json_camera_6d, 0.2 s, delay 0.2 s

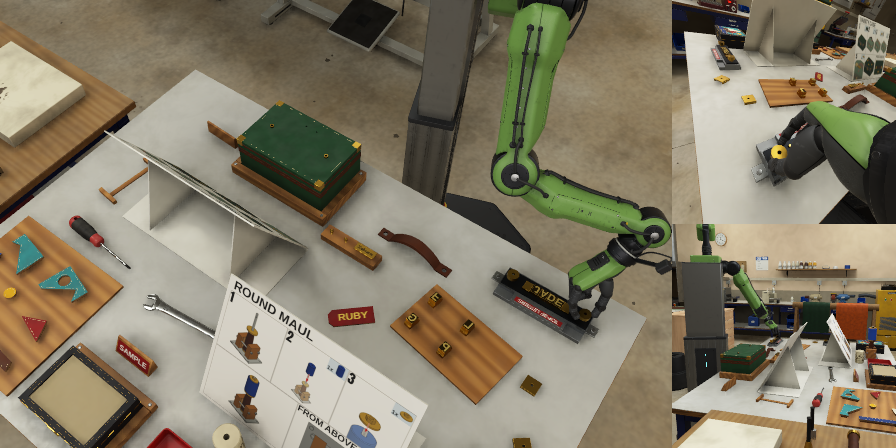R 521 183 1439, 4 82 57, -100 8 -4, 14, tips 21 27 124, 21 65 126, 6 45 63, -10 44 55. Base. Camera 2150, -1 -58 -81
{"arm": {"position": [0.521, 0.183, 1.439], "rotation": [0.077, 0.565, -0.821, -0.996, 0.078, -0.039], "gripper": 0.014, "thumb": [0.021, 0.027, 0.124], "index": [0.021, 0.065, 0.126], "middle": [0.006, 0.045, 0.063], "ring": [-0.010, 0.044, 0.055]}, "base": [0.000, 0.000, 0.000]}

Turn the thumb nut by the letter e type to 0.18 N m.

{"arm": {"position": [0.521, 0.184, 1.439], "rotation": [0.081, 0.567, -0.820, -0.996, 0.081, -0.042], "gripper": 0.021, "thumb": [0.015, 0.022, 0.124], "index": [0.017, 0.071, 0.126], "middle": [0.006, 0.044, 0.071], "ring": [-0.010, 0.041, 0.064]}, "base": [0.000, 0.000, 0.000]}
